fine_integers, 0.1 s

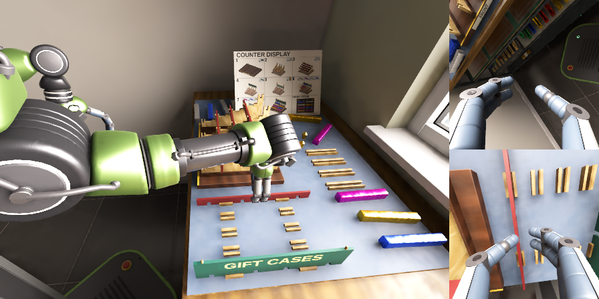R 476 -346 67, -5 -4 -100, -71 -71 7, 17, tips 0 -18 145, 12 16 147, -12 16 147. L 303 141 135, 42 -11 -90, -91 -2 -42, 36, tips 0 27 146, 12 -26 147, -12 -26 147. Base. Camera 137 -508 523, 60 49 -64, 64 -77 1
47612,-34596,6692,28468,-11806,-445,1667,0,-1758,14544,1151,1598,14684,-1152,1639,14698,30334,14104,13532,-20231,20230,-5633,3554,0,2706,14590,1151,-2558,14671,-1152,-2558,14671,0,0,0

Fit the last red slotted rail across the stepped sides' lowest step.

48632,-33636,4211,28407,-11774,-295,1651,0,-1766,14541,1151,1554,14678,-1151,1627,14702,30355,14101,13525,-20235,20232,-5638,3602,0,2732,14595,1151,-2592,14679,-1151,-2592,14679,-11,7,-2
